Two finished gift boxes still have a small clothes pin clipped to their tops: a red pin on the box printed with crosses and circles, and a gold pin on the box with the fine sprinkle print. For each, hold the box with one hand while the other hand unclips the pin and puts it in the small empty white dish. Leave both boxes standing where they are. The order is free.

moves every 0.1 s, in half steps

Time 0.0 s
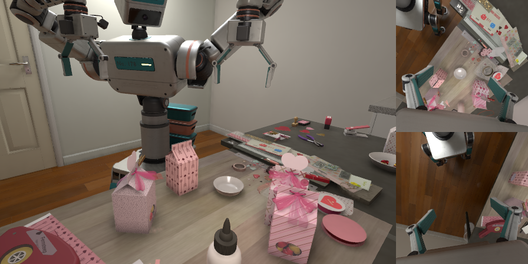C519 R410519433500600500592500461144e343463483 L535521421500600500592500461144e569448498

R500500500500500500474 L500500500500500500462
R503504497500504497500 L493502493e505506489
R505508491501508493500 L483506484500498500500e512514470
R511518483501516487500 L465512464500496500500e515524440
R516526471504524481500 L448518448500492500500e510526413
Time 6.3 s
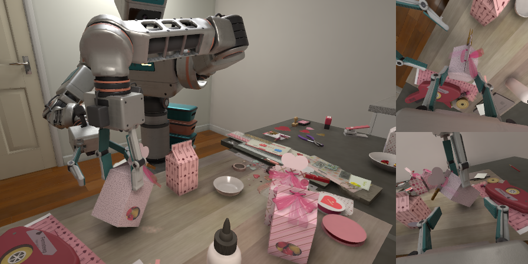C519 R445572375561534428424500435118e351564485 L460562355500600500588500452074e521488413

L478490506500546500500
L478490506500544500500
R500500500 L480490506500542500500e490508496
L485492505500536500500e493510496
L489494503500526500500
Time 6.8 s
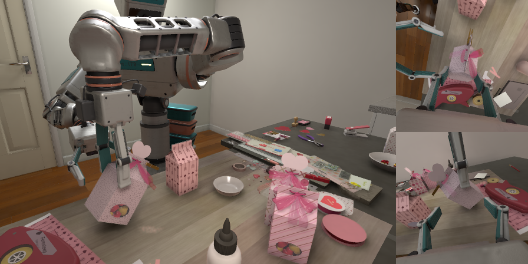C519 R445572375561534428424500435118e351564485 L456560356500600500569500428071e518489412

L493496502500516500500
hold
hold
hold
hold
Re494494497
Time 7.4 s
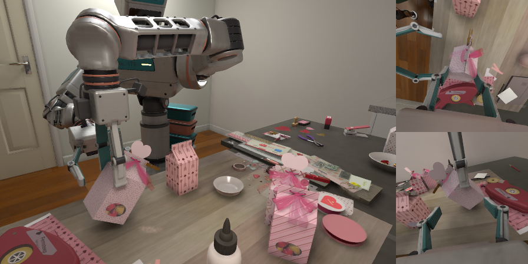C519 R445572375561534428424500435118e351564485 L455560356500600500564500423071e518490412

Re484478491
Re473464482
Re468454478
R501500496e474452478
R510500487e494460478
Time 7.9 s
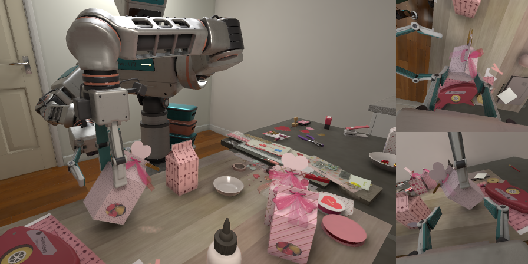C519 R445572375560534428424500436118e346558482 L455560356500600500564500423071e518490412

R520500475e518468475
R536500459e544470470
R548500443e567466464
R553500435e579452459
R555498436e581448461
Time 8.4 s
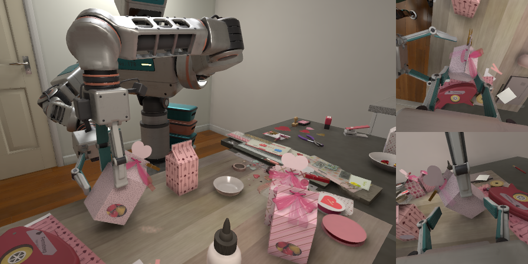C519 R452573365560535428423500436118e355551476 L456560355501600499565498424071e518490412

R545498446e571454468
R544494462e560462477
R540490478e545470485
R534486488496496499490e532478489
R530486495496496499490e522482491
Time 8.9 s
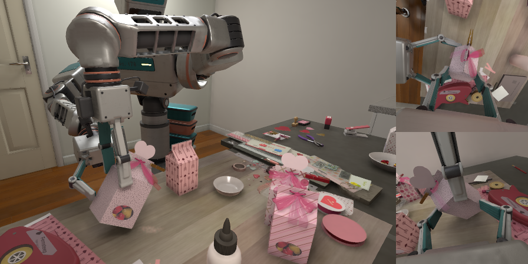C519 R455574359558535427422500438116e363546472 L459559354505600495565493424072e518489413

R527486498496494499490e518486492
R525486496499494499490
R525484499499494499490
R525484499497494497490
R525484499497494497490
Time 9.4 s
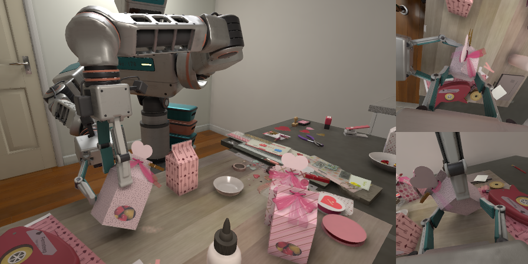C519 R456574359558536427421500438107e364546472 L458558353506600494566492425073e518488413

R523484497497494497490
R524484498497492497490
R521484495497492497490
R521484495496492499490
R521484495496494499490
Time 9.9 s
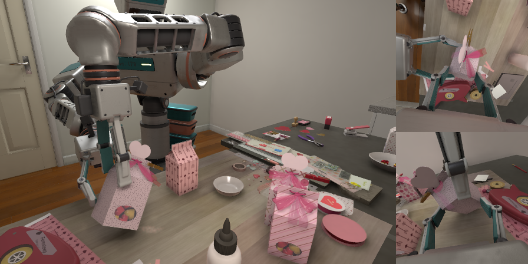C519 R456574359558536427422501438101e364546472 L458558353505600493566491425074e518488413

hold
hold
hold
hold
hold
